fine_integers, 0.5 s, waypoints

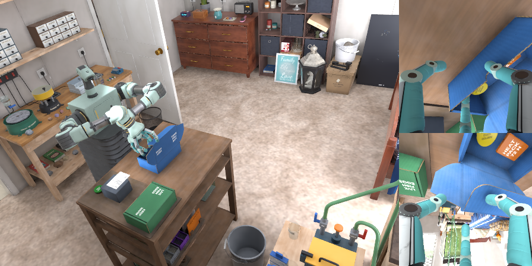R 591 -114 1068, 48 22 -85, 8 96 29, 78, tips 0 -47 147, 41 25 146, -40 23 147. L 420 -46 901, 30 6 -95, 27 95 15, 77, tips 0 47 146, 41 -23 147, -40 -23 147. Base. Camera 1627 -947 2053, -51 62 -60, 83 55 -13
59109,-11409,106774,1980,26282,3600,7774,0,-4682,14713,4065,2541,14625,-3961,2311,14695,42016,-4622,90055,4241,28087,1552,7730,0,4704,14606,4074,-2330,14656,-3979,-2305,14654,0,0,0

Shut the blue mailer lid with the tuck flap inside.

60051,-11721,105981,-386,25675,8075,7644,0,-4731,14719,3882,2032,14727,-4031,2365,14700,41961,-4654,90035,4279,28089,1559,7437,0,4708,14601,4049,-2388,14686,-3489,-2214,14649,-3,-11,3
